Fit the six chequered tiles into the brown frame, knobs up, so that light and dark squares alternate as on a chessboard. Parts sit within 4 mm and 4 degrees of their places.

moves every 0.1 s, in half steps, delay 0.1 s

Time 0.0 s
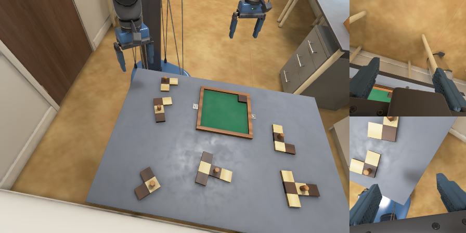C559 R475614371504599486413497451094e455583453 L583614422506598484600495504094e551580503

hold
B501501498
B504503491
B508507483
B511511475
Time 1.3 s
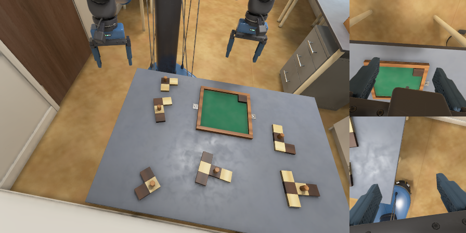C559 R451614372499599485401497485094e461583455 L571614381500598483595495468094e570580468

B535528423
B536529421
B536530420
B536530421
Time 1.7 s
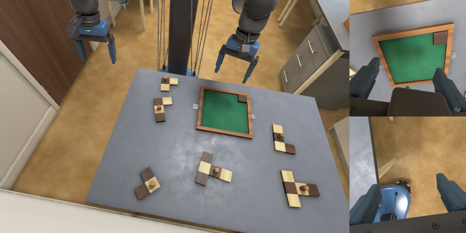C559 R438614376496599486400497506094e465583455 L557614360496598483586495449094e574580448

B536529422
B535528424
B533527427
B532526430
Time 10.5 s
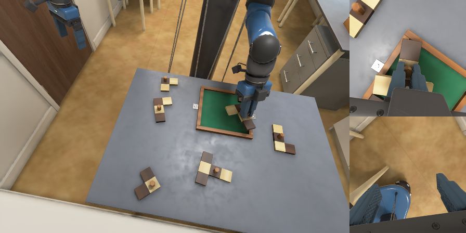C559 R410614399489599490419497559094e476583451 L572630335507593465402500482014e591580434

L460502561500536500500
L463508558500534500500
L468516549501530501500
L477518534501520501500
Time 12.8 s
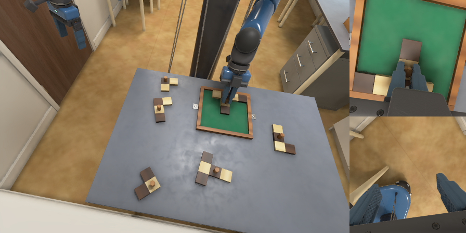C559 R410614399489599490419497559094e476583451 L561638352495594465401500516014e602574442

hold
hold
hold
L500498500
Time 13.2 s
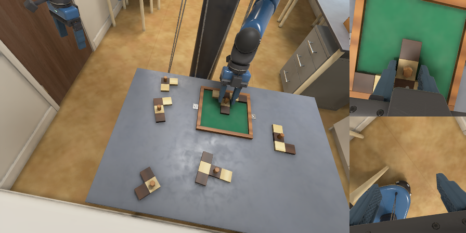C559 R410614399489599490419497559094e476583451 L561639352495594465401500516040e602574442

L497484497
L491468492
L475456474500498500500
L458452454500496500500
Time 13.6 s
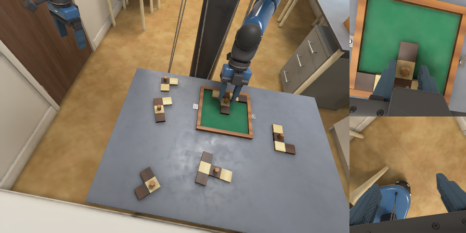C559 R410614399489599490419497559094e476583451 L560634350495594465401500516040e602575441

L445464436500496500500
L435482426500494500500
L430494422500494500500
L430498422500494500500
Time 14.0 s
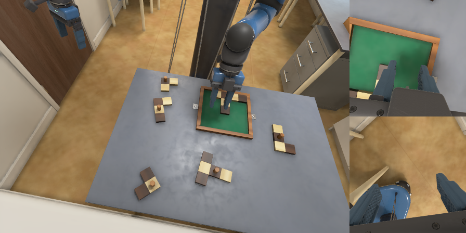C559 R410614399489599490419497559094e476583451 L544627334496593464401500511040e592583420

L430498422499494501500
L429498424499494501500
L430498425500494500500
L432498424499496499500
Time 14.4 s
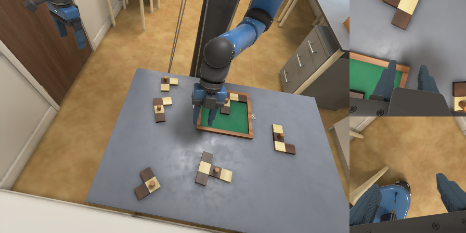C559 R410614399489599490419497559094e476583451 L530627319498593464400500507040e582585405

L430498422497496500500
L429498424499494501500
L432498424499494501500
L432498424499494501500
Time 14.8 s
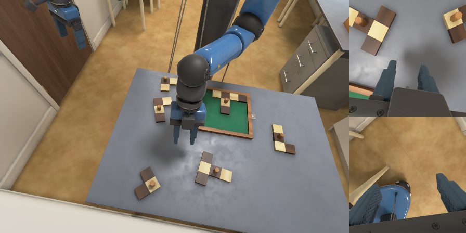C559 R410614399489599490419497559094e476583451 L512627299500593463400500502040e563580382

L430500422499494501500
L432504424499496501500
L440514429500496500500
L454524438500496500500
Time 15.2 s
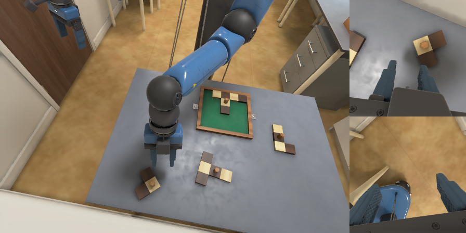C559 R410614399489599490419497559094e476583451 L499628284501593463400500498040e552572369

L473524459499498501500
L489518479
L500510494
L503502500
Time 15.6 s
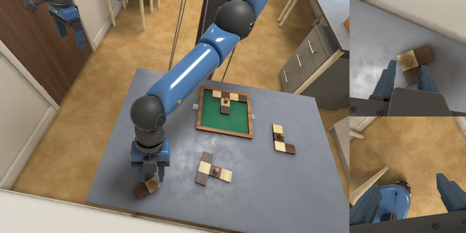C559 R410614399489599490419497559094e476583451 L493633276502593463400500496040e542561358

hold
hold
L500504497
L498506493
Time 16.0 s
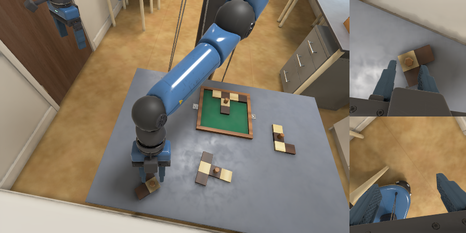C559 R410614399489599490419497559094e476583451 L493633276501593463400500497040e543561358

L498516490500498500500
L498526487
L501526487
L501520490
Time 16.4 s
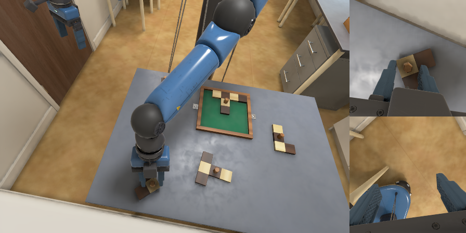C559 R410614399489599490419497559094e476583451 L493638273502593463400500496040e540556353

hold
L500502500
hold
hold
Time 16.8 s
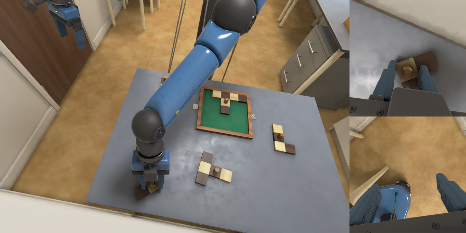C559 R410614399489599490419497559094e476583451 L493640273502593463400500496040e539554352

hold
hold
L500500500500500500460
hold
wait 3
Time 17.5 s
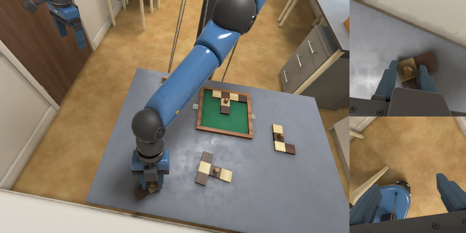C559 R410614399489599490419497559094e476583451 L493640273502593463400500496022e539554352

hold
hold
hold
L500492500
L501478501500502500500
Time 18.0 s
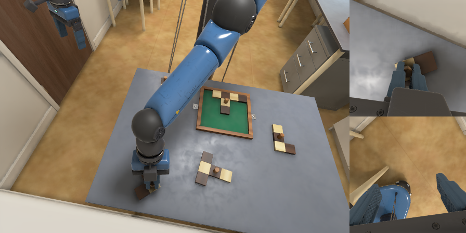C559 R410614399489599490419497559094e476583451 L493640273502593463400500496014e539554352

L507466510500508500500
L514458523500518500500
L520462535500526500500
L526476543500532500500
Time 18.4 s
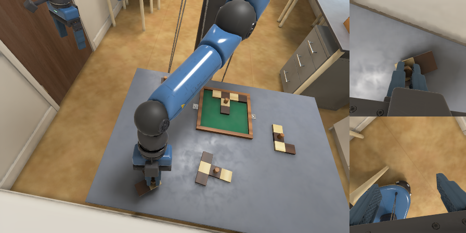C559 R410614399489599490419497559094e476583451 L495632276498593463400500506014e547566361

L529490545500536500500
L527498544500538500500
L526502546500538500500
L527502547500536500500
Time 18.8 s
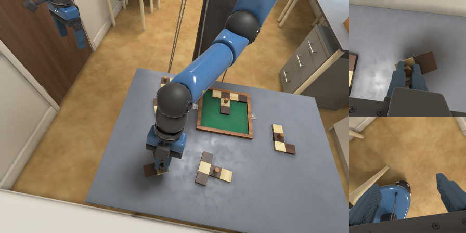C559 R410614399489599490419497559094e476583451 L501630286487593464406500533014e558575372

L527500547500536500500
L526500546500536500500
L527500547501536499500
L527500547500536500500
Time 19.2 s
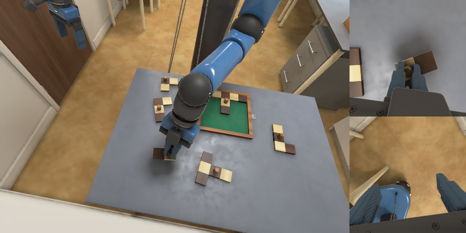C559 R410614399489599490419497559094e476583451 L507630297478593469419500558014e566581382

L526502546500536500500
L527502544500538500500
L527500547500538500500
L527500547501536499500
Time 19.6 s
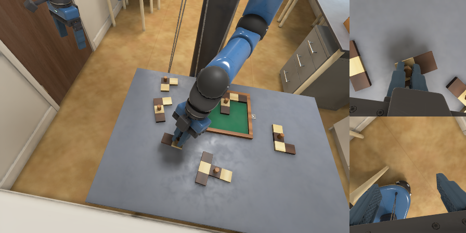C559 R410614399489599490419497559094e476583451 L513630306471593476436500577014e571583388

L527500547501536499500
L526500546500536500500
L526500546500536500500
L527500547501536501500
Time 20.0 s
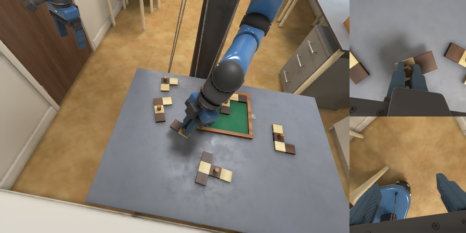C559 R410614399489599490419497559094e476583451 L520630317465593486463500593014e578585397

L527500547501536501500
L527500547500538500500
L527500547501538499500
L527500547501536499500
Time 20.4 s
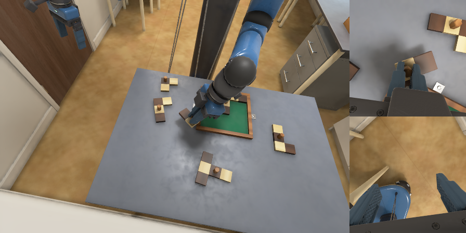C559 R410614399489599490419497559094e476583451 L526630328462593497492500600014e581585403

L527500547500536500500
L527500547500536500500
L527500544500536500500
L526500546500536500500
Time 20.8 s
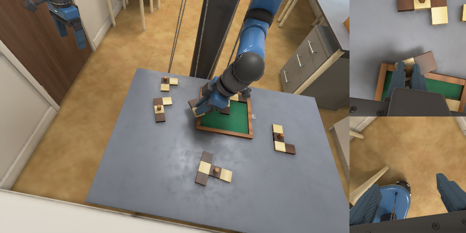C559 R410614399489599490419497559094e476583451 L532630337463593506516500599014e583585407

L527500547500536500500
L527500547501538499500
L527500544501536499500
L527502544500534500500
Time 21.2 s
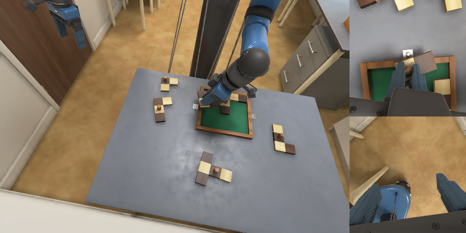C559 R410614399489599490419497559094e476583451 L538630347466593516544500590014e584585412

L523508537500528500500
L515516525501520499500
L509518514500512500500
L503516506500504500500
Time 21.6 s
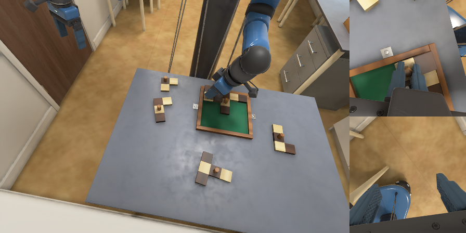C559 R410614399489599490419497559094e476583451 L543632355471593523562500579014e586584417

L500510500
L500504500
hold
hold
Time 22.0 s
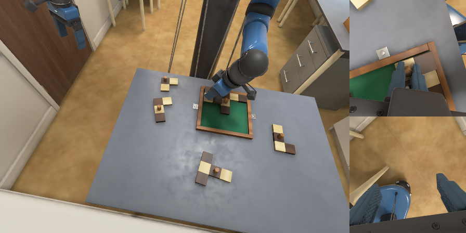C559 R410614399489599490419497559094e476583451 L543635356471593524563500577014e586584417

hold
L499502499
L497506500
L497506500
L500508500
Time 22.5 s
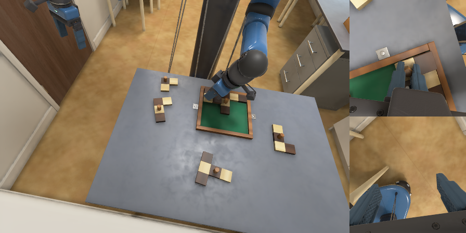C559 R410614399489599490419497559094e476583451 L543635356471593524563500577014e586584417

L500508500
L500508500
L500510500
L500510500499500501500
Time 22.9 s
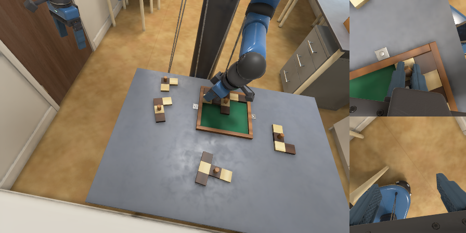C559 R410614399489599490419497559094e476583451 L543637356471593524563500577014e586584417

L500506500
hold
hold
L500500500500500500526
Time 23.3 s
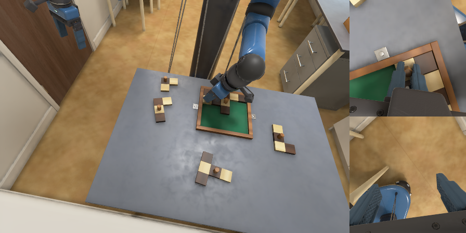C559 R410614399489599490419497559094e476583451 L543638356471593523563500577014e586584417

hold
hold
hold
hold
hold
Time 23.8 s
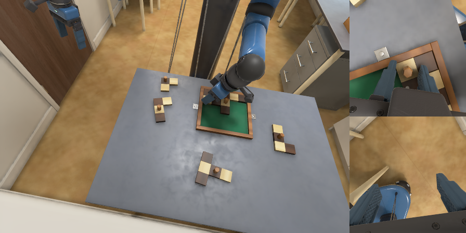C559 R410614399489599490419497559094e476583451 L543638356471593523563501577040e586584417

L500494500
L501482499500498500500
L501472487500492500500
L500464470500484500500
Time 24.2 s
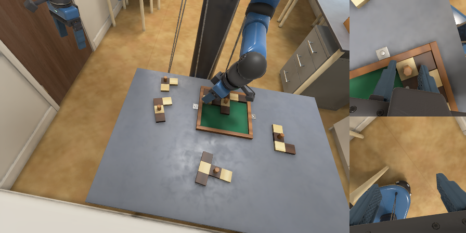C559 R410614399489599490419497559094e476583451 L543635354470593522561501579040e586584417

L500468456500474500500
L499480445500468500500
L502492439500466497500
L503498438499464499500
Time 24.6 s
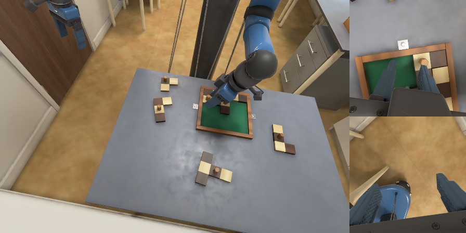C559 R410614399489599490419497559094e476583451 L543630345467593516545500590040e584585413

L502500439500464500500
L502498439500464500500
L503498438499464499500
L503500438499464499500
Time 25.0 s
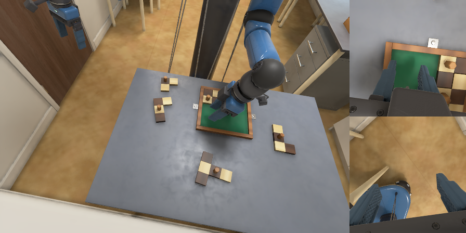C559 R410614399489599490419497559094e476583451 L543630329464593505514500599040e581585403

L502500439499464499500
L503500438499464499500
L504500439500464500500
L504498439500464500500
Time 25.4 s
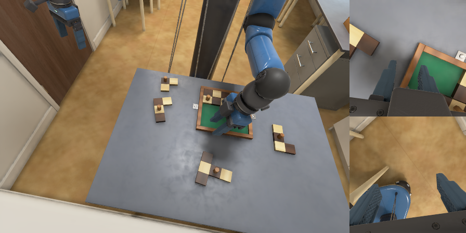C559 R410614399489599490419497559094e476583451 L544630315464593495486500599040e580585396

L503498438499464499500
L504500439500464497500
L503500440501464499500
L504498439500464500500
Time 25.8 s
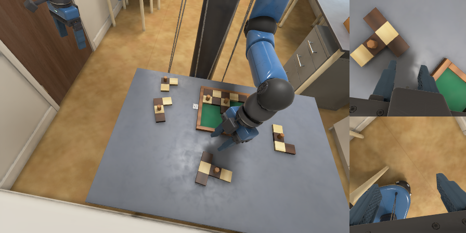C559 R410614399489599490419497559094e476583451 L544630303468594487462500593040e579584390

L504498439499466499500
L505500442499466499500
L502504453500472500500
L500510467500482500500
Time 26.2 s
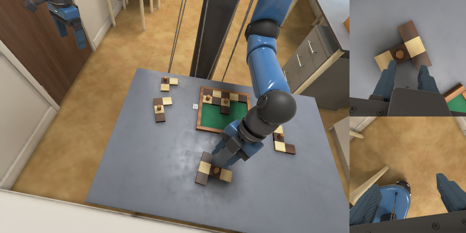C559 R410614399489599490419497559094e476583451 L545631288473594479438500578040e577581379

L498512479499490499500
L498510490
L500506497500498500500
L500502500
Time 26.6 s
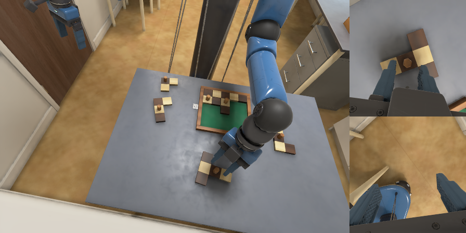C559 R410614399489599490419497559094e476583451 L544633285474594477434500575040e576580377

hold
hold
L500502500
L499506499
L496518496500502500500
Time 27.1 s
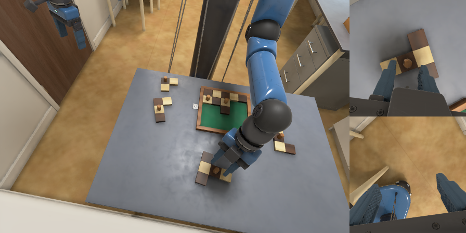C559 R410614399489599490419497559094e476583451 L544634285474594477434500575040e576580377

L493526493
L493526493
L494520495
L496510499
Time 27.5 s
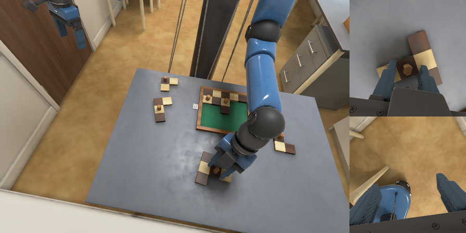C559 R410614399489599490419497559094e476583451 L543639284474594478434500576040e575580375

L497502500
L500500500
hold
L500500500500500500460
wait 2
L501498501
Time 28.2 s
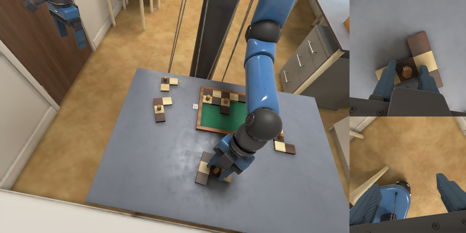C559 R410614399489599490419497559094e476583451 L542640284474594477434500576040e575580375

hold
hold
hold
hold
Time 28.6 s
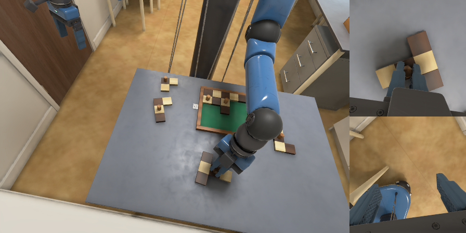C559 R410614399489599490419497559094e476583451 L543640284474594477434500576014e575580375

L500498500
L500486500500498500500
L502472504500496500500
L506462514500488500500
L509458522500478500500
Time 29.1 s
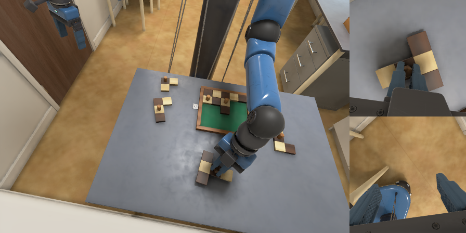C559 R410614399489599490419497559094e476583451 L543637284475594477433500575014e575580376

L514468529500470500500
L517484535500466500500
L519494536500464500500
L519498536500462500500
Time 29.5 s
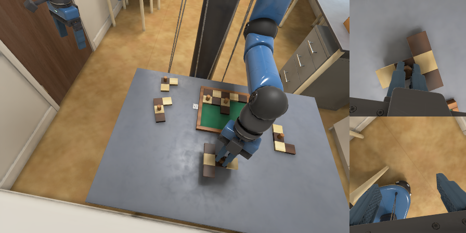C559 R410614399489599490419497559094e476583451 L546630290480594472419500558014e577582384

L519500536500462500500
L519502536500464500500
L519500536500464500500
L517500537500464500500
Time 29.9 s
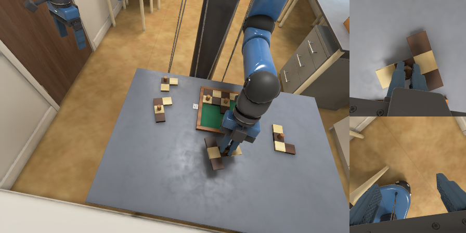C559 R410614399489599490419497559094e476583451 L551630299490594467404500529014e579585396

L517500537500464500500
L519500536500462500500
L519500536500462500500
L519500536500464500500
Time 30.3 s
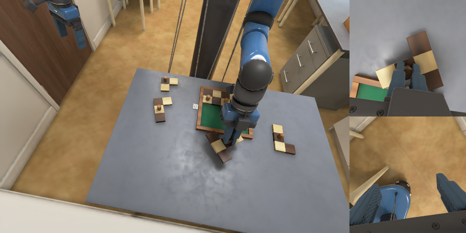C559 R410614399489599490419497559094e476583451 L555630308500594465400500500014e581585404

L519498536500464500500
L517500537500464500500
L517500537500464500500
L519500536500462500500
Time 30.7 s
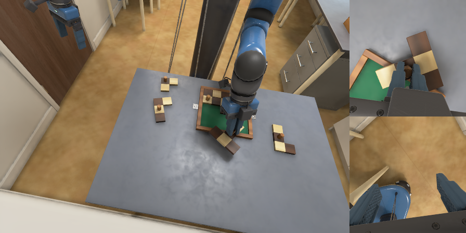C559 R410614399489599490419497559094e476583451 L559630316510594466404500472014e584585410

L520500537501462501500
L517500537501464501500
L517500537500464500500
L517500537501464499500
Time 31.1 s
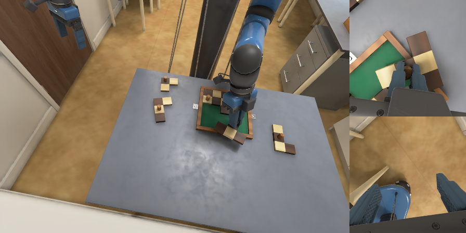C559 R410614399489599490419497559094e476583451 L563630324518594471416500446014e586584414

L519500536501464499500
L517504532500466500500
L512512525500476500500
L506518517500486500500
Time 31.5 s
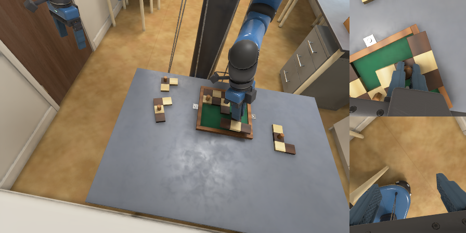C559 R410614399489599490419497559094e476583451 L567631331525594476431500427014e587584416

L503518508500492500500
L501514501
L500508500
hold
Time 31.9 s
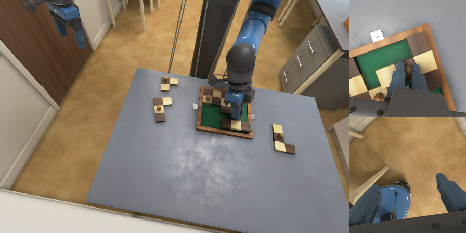C559 R410614399489599490419497559094e476583451 L568634333527594478437500422014e588584417

hold
hold
L500502500
L500504500
L501506499
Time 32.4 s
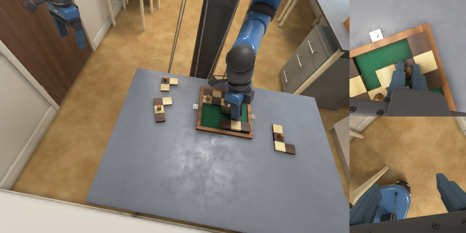C559 R410614399489599490419497559094e476583451 L568635333527594478437500422014e588584417

L500508500
L500508500
L500508500
L500508500
